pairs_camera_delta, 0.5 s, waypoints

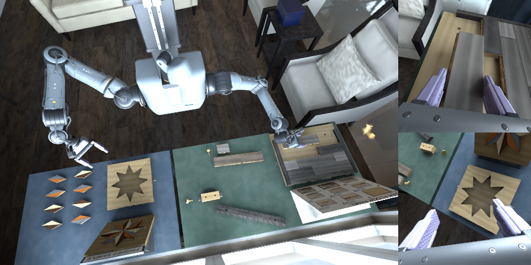R -509 127 1047, 54 57 62, -69 72 -7, 94. L 639 52 1315, 80 12 59, 17 90 -41, 63. Base. Camera 1331, -4 -41 -91

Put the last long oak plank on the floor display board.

R: position x=+0 y=+0 z=+0 | L: position x=+2 y=+20 z=+41 rotation rx=+0.0 ry=+0.1 rz=+0.0 grip=-10 | base forward=+0 left=+0 turn_left=+0.0
